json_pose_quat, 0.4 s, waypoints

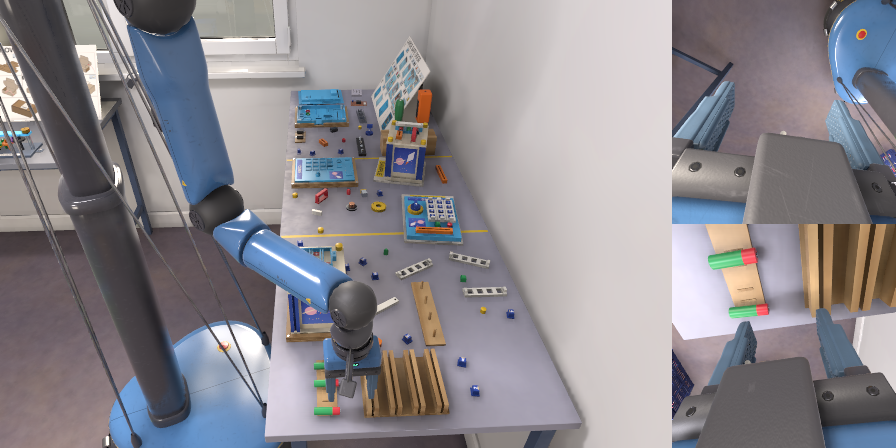R 257 -539 68, 0 0 -100, 95 -30 0, 62. L 79 512 192, 0 0 -100, 0 -100 0, 94. Base. Camera 33 -1017 846, 30 74 -60, 93 -38 0
{"right": {"position": [0.257, -0.539, 0.068], "rotation": [0.002, 0.806, 0.591, -0.001], "gripper": 0.062}, "left": {"position": [0.079, 0.512, 0.192], "rotation": [0.000, 1.000, 0.000, 0.001], "gripper": 0.094}, "base": [0.000, 0.000, 0.000]}

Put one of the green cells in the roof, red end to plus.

{"right": {"position": [0.258, -0.542, 0.066], "rotation": [0.000, 0.806, 0.591, 0.000]}, "left": {"position": [0.080, 0.509, 0.193], "rotation": [-0.001, 1.000, 0.000, 0.001]}, "base": [0.004, 0.035, -0.089]}
